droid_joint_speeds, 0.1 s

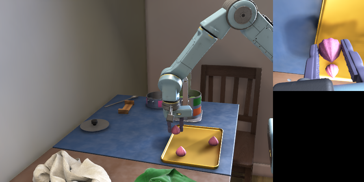R joints -25 40 -9 104 -2 43 66, 545 169 52, 0 0 -100, -91 -42 0, 34. Torso joints 465. Camera 290 1202 566, 34 -89 -32, -94 -34 -4

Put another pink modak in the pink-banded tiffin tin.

[0.44, 0.14, 0.00, -0.40, -0.12, 0.31, -0.46, 0.53, 0.000]
